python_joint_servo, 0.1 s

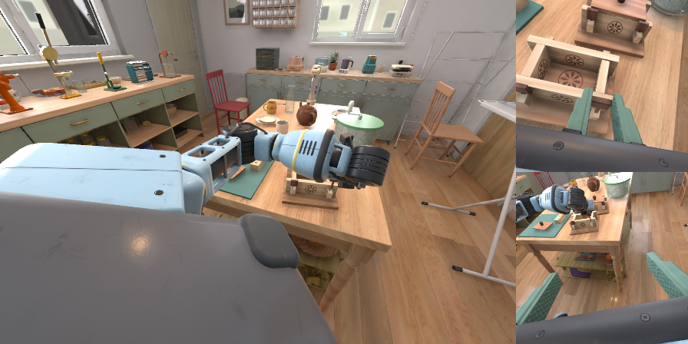R joints 75 65 -1 139 -69 66 0, 379 -185 355, 38 84 -40, 92 -40 3, 110. L joints 106 56 -75 111 -145 110 103, 567 419 137, 37 64 -67, 87 -50 0, 25. Torso joints 325. Base. Head 69 37. Camera 171 81 490, 28 75 -60, 94 -35 0
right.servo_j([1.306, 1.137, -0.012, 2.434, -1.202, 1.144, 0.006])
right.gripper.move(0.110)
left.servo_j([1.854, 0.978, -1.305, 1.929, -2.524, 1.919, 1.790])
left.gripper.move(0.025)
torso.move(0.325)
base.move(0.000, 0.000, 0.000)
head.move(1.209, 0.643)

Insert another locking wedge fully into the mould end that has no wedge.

right.servo_j([1.307, 1.137, -0.012, 2.433, -1.201, 1.144, 0.006])
left.servo_j([1.858, 0.981, -1.315, 1.929, -2.520, 1.909, 1.796])
left.gripper.move(0.000)
